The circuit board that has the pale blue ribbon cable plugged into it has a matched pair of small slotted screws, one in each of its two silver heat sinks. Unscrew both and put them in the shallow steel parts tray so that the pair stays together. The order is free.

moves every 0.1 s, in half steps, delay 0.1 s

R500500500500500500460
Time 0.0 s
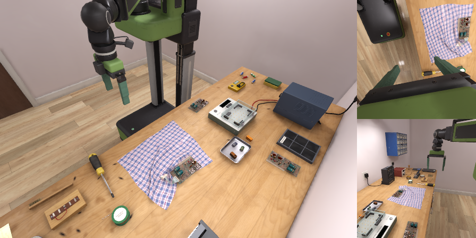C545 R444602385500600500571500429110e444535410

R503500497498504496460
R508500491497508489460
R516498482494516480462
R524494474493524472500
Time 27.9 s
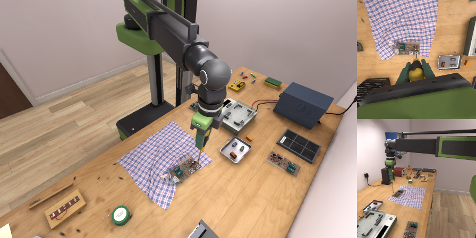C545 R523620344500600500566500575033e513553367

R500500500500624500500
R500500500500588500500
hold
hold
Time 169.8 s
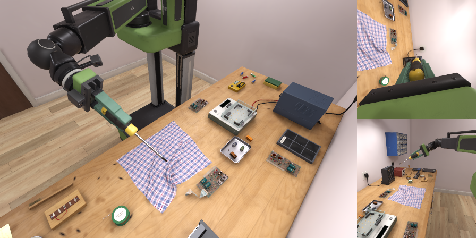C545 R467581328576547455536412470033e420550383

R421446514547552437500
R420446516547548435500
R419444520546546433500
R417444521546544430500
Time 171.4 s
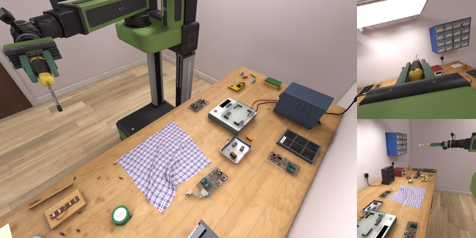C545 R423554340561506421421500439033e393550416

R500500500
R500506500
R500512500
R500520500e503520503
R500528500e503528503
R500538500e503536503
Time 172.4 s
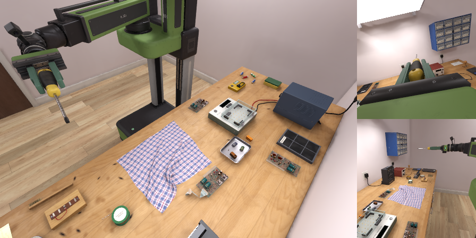C545 R423563340561506421421500439033e393559416

R500570500e501556501
R500568500e501556501
R500562500e501556501
R500560500e501556501
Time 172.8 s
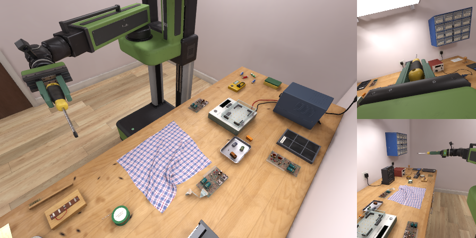C545 R423575340561508421421500439033e393569416

R500560500e501556501
R500560500e501556501
R500562500e501556501
R499562499e501556501
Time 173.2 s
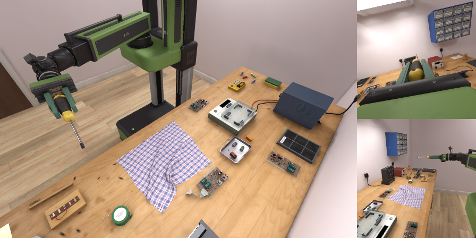C545 R424586340561508421421500439033e393582416

R499562499e501556501
R500558500e501556501
R500558500e503556503
R500560500e503556503
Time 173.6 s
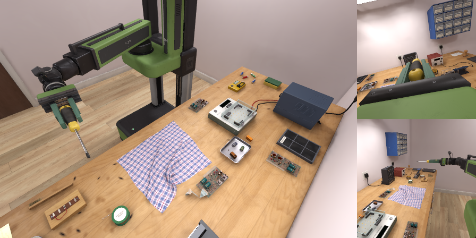C545 R423595340561508421421500439033e393589416

R500562500e503556503
R499562501e503556503
R499560501e503556503
R500560500e503556503
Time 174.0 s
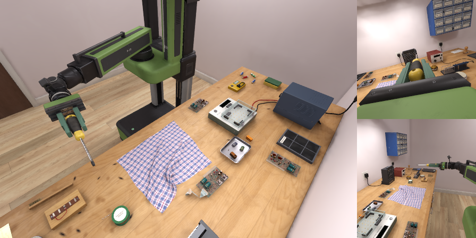C545 R424605340561508421421500439033e393599416

R500560500e501556501
R500560500e503556503
R500560500e503556503
R500560500e503556503
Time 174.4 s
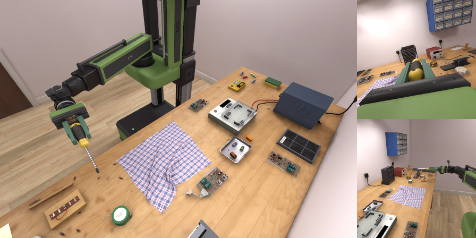C545 R423615340561508421421500439033e393609416

R500560500e503556503
R500562500e501556501
R500560500e501556501
R500560500e501556501
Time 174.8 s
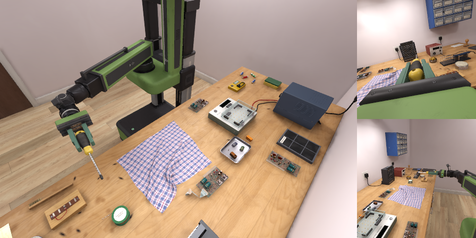C545 R424625340561508421421500439033e393619416

R500558500e501556501
R500560500e501556501
R500562500e501556501
R500560500e501556501
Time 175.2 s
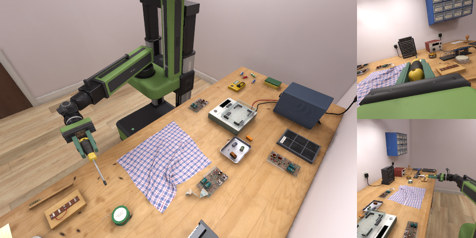C545 R424634340561507421421500439033e393629416

R500560500e501556501
R500558500e501556501
R499556499e501556501
R499550499e501556501
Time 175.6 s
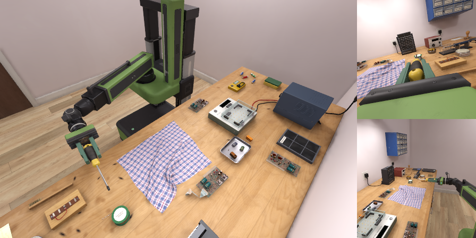C545 R424644340561508421421500439033e393639416

R499542501e502548504
R499532501e502538504
R500522500e503524503
R500514500e503514503
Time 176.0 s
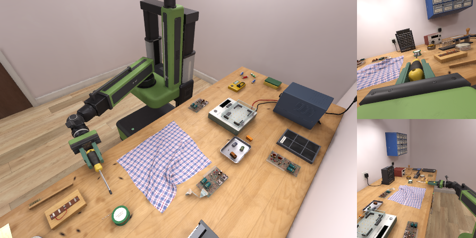C545 R423652340561506421421500439033e393648416

hold
hold
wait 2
R500506500
R500516500e503516503
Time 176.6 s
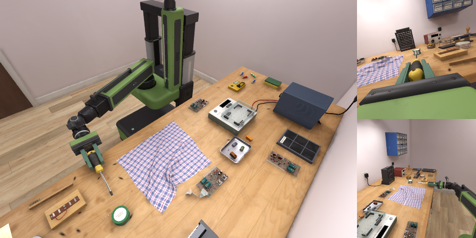C545 R423654340561506421421500439033e393650416

R500524500e503524503
R500522500e503522503
hold
hold
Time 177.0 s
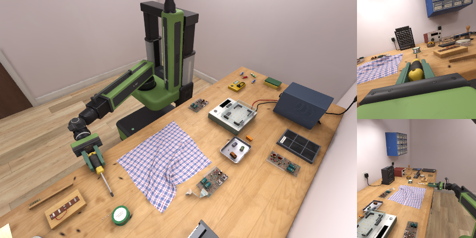C545 R423657340561506421421500439033e393653416

hold
R500500500501500499517
hold
hold
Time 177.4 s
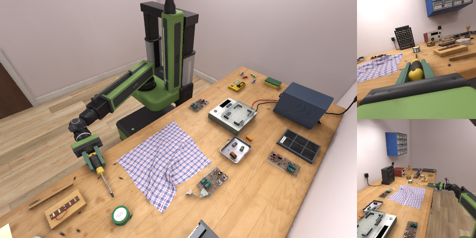C545 R423658340561506421421500439044e393654416

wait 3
R500498500
R500492500e501492501
R500482500e501482501
R500472500e501470501
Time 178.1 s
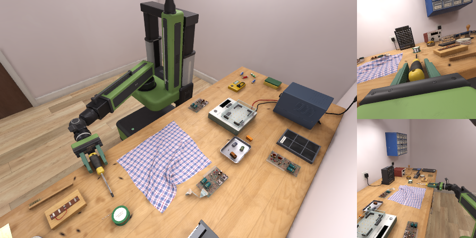C545 R424657340561506421421501439050e393653416

R500460500e501460501
R500450500e501452501
R500440500e501446501
R500432500e501444501
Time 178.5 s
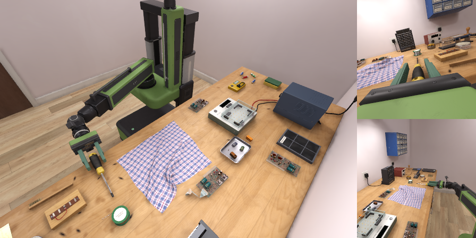C545 R424652340561506421421501439050e393648416

R500432500e501444501
R500434500e501444501
R500438500e501444501
R500438500e501444501
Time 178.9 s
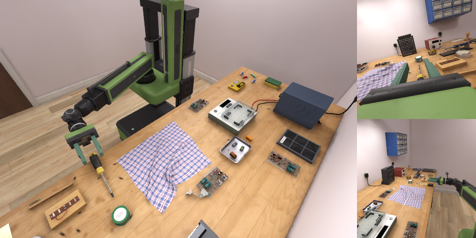C545 R424641340561504421421501439050e393638416

R500438500e501444501
R500438500e501444501
R500440500e501444501
R500440500e501444501
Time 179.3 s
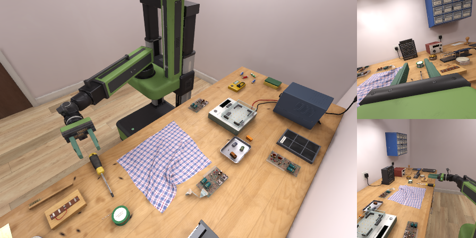C545 R424631340561504421421501439050e393628416

R500440500e501444501
R500440500e501444501
R500440500e501444501
R500438500e501444501
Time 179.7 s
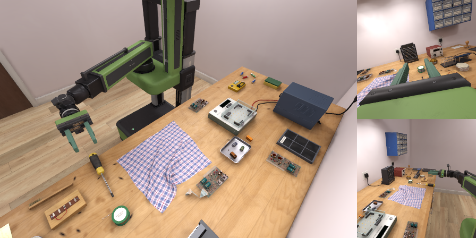C545 R424621340561504421421501439050e393618416

R500440500e501444501
R500440500e501444501
R500440500e501444501
R497438500e501444501
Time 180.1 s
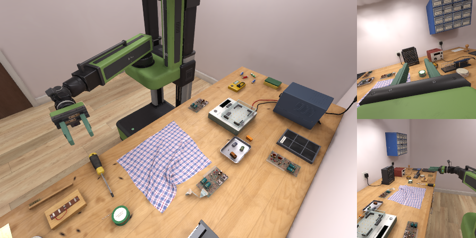C545 R424611340561505421421501439050e393608416

R497440500e501444501
R500438500e501444501
R500442500e501444501
R500446500e501444501
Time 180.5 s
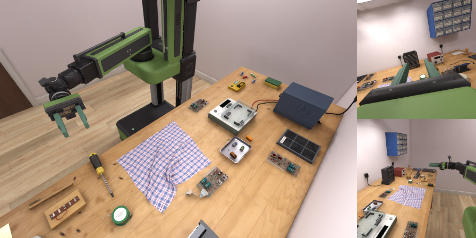C545 R423601340561505421421501439050e393598416

R500456500e501450501
R500468500e501462501
R500482500e501480501
hold
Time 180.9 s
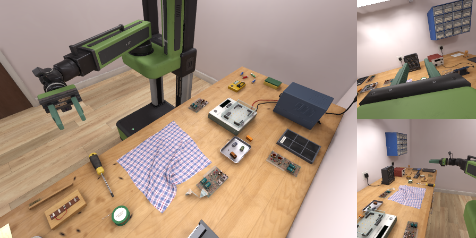C545 R424593340561506421421501439050e393589416

hold
hold
R515510495502498507461
R533522487501494514500
R559540481502486524500
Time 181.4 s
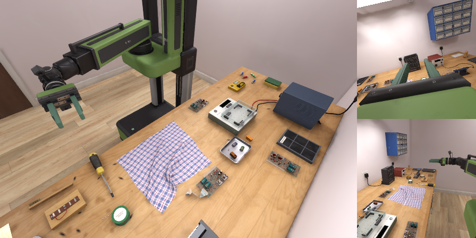C545 R424592340561506421421500439042e393588416

R577554476504480531500
R598572471506474541500
R615586470506470549500
R621594473503466555500
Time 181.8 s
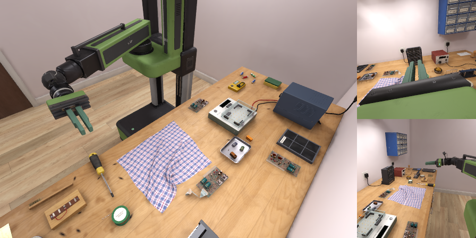C545 R436600336567519428429488431011e400588408

R621596479502464557500
R615594482502462557500
R611592486501462555500
R606588489501462555500
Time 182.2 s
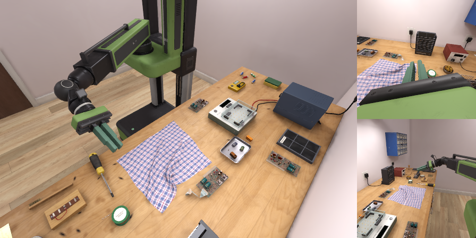C545 R457616332570542443452469418011e415588395

R603584492499462554500
R597580492498460555500
R593576494496460554500
R589570495496460554500
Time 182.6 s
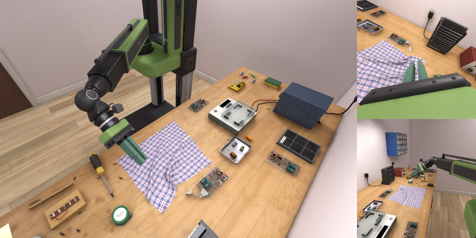C545 R475631330564564458484458411011e434588383

R588564497495460553500
R583558495495458553500
R581552496492458553500
R579546494492458553500
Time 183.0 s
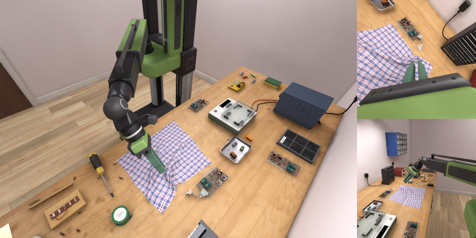C545 R491642329550581470520455413011e455588375

R579540494492458553500
R579532494492458553500
R578526493491458551500
R579518491489460550500
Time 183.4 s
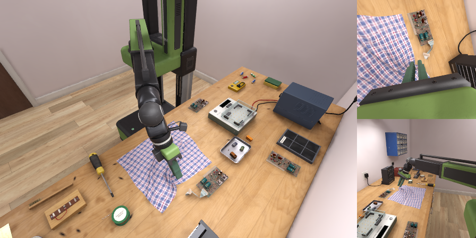C545 R505650328529593476554463424011e479588369

R579512491489460550500
R582504491488460551500
R585496491486460550500
R590488491486460550500
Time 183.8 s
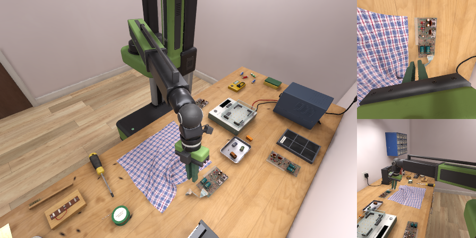C545 R518652327506596474579479443011e505588368

R592480492486460547500
R586476495486466544500
R575476496487470537500
R559480498490478529500
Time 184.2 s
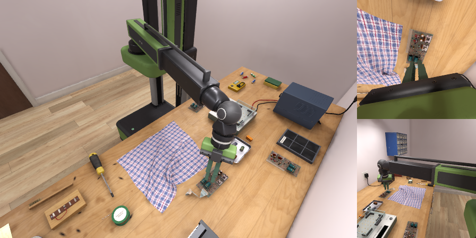C545 R534650326486593465593501464011e531588371

R545484498492484520500
R528488499495490512500
R511494500497496506500
R503498500
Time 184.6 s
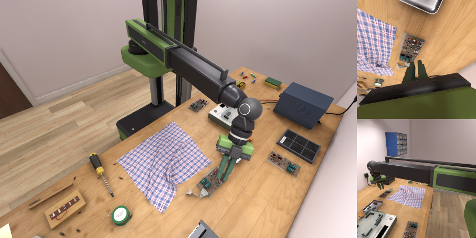C545 R543647325477588458596513475011e544588374

hold
hold
R500504500
R499516499e499516499
R499530499e499530499
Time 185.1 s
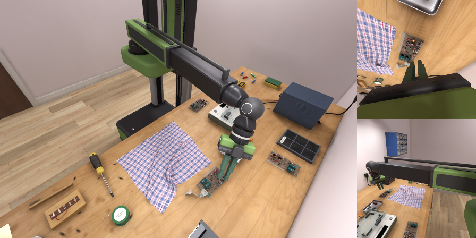C545 R543647325476587458596514475011e545588374

R499536499e499536499
R500528500e500528500
hold
hold
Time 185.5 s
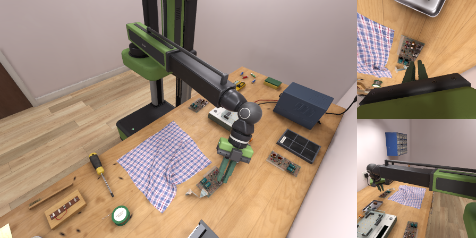C545 R543652325476587458596514475011e545593374

R500500500
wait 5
R499506499
R499518499e499516499
R499530499e499530499
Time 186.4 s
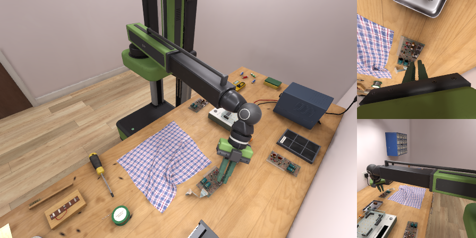C545 R543652325476587458596514475011e545594374

R500536500e500536500
R500530500e500530500
Re500516500
hold
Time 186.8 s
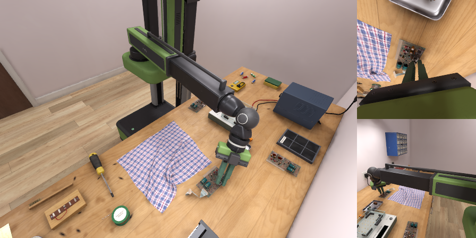C545 R543658325476587458596514475011e545599374

hold
hold
R500498500500500500497
hold
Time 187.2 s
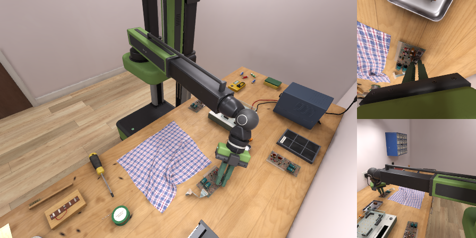C545 R543658325476587458596514475011e545600374

hold
R500500500500500500497
hold
hold
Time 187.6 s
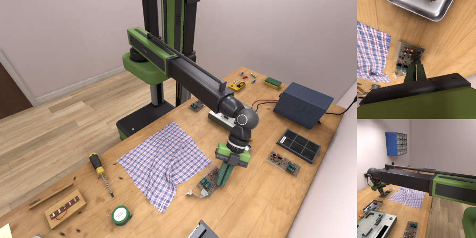C545 R543658325476587457596514475005e545600374

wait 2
R500494500500500500506
R500482500e500480497
R500464500e500464500
R500450500e500452500
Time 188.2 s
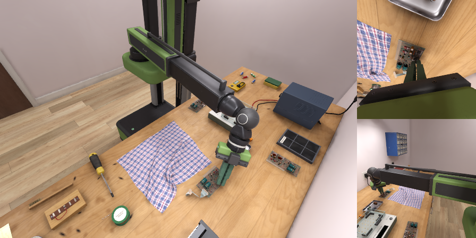C545 R543657325476587458596514475005e545599374

R500448500e500448497
R500458500e499458499
hold
hold
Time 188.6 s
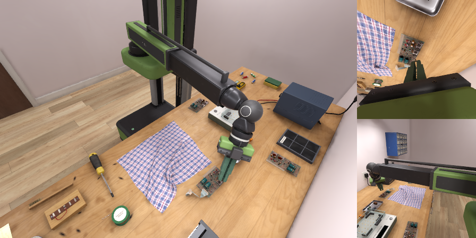C545 R543649325476587458596514475005e545591374

hold
R512500517500502500500
R526500540501504499500
R545500572501508499500
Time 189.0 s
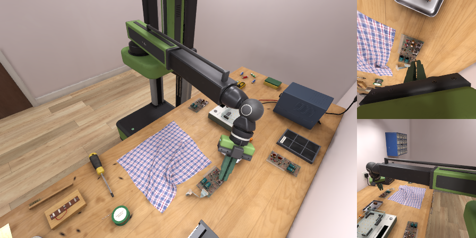C545 R544648327476587458596514474005e545590375

R556502596503512500500
R564502611503514500500
R562502615501514501500
R557500615500516500500
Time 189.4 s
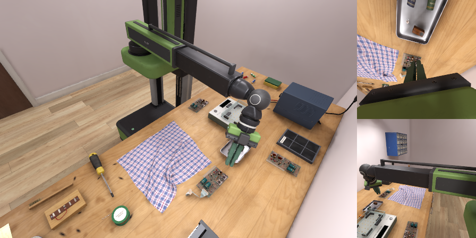C545 R553648343474588460594514468005e554589387

R551500613500514500500
R540500598500512500500
R531500575500510500500
R517500546
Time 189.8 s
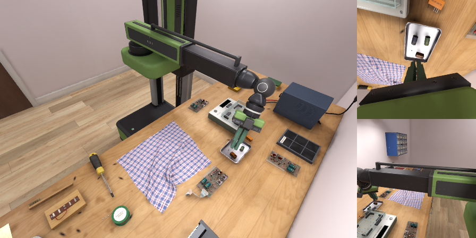C545 R562648361470587462591514461005e563590403

hold
hold
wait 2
R500504500
R500518500e501518499
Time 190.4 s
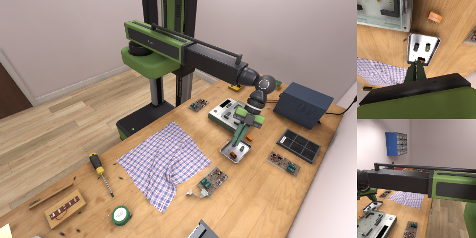C545 R563648365469587462590514459005e566590408

R500536500e501536499
R500548500e501548499
R500548500e501548499
R500536500e501536499
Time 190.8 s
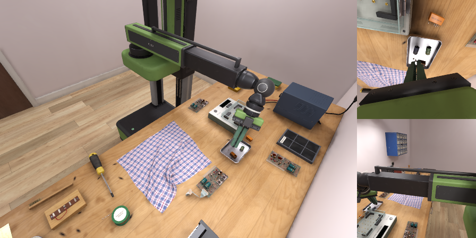C545 R563653365469587462590514459005e566594408

hold
hold
hold
R499500499500500500510
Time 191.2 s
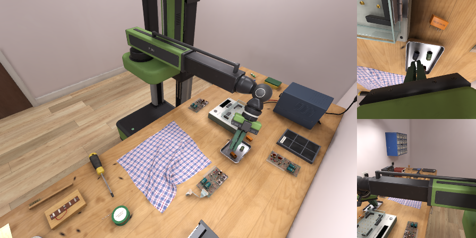C545 R564658366469587462590514459005e566599408

R499500499500500500508
hold
hold
hold
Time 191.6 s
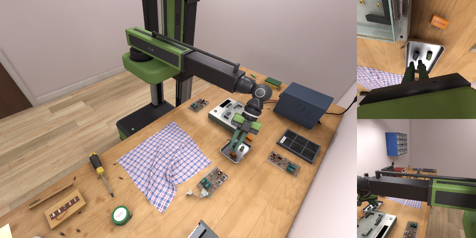C545 R563658365469588462590514459013e566599408

hold
hold
R500498500
R500486500e501488499
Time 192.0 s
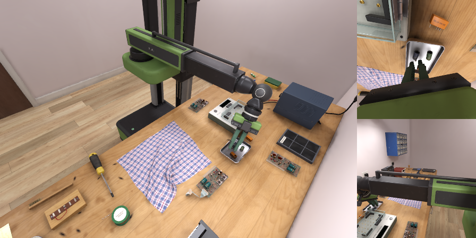C545 R563658365469587462590514459013e566599408

R500470500e501470499
R500450500e504454501
R500438500e504446504
R500432500e506444505
